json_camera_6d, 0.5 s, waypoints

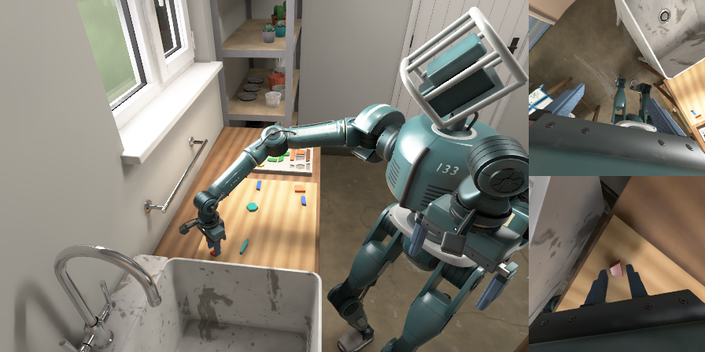R -175 252 1112, 3 81 59, -64 -43 63, 33. L 297 157 517, 3 81 58, -51 -49 71, 110. Base. Camera 887, -3 -81 -58
{"right": {"position": [-0.175, 0.252, 1.112], "rotation": [-0.768, 0.394, -0.505, -0.640, -0.434, 0.634], "gripper": 0.033}, "left": {"position": [0.297, 0.157, 0.517], "rotation": [-0.857, 0.318, -0.406, -0.515, -0.487, 0.706], "gripper": 0.110}, "base": [0.000, 0.000, 0.000]}

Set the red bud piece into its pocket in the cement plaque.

{"right": {"position": [-0.175, 0.262, 1.119], "rotation": [-0.768, 0.393, -0.505, -0.640, -0.434, 0.634], "gripper": 0.033}, "left": {"position": [0.297, 0.157, 0.518], "rotation": [-0.857, 0.317, -0.406, -0.515, -0.487, 0.706], "gripper": 0.110}, "base": [0.000, 0.000, 0.000]}
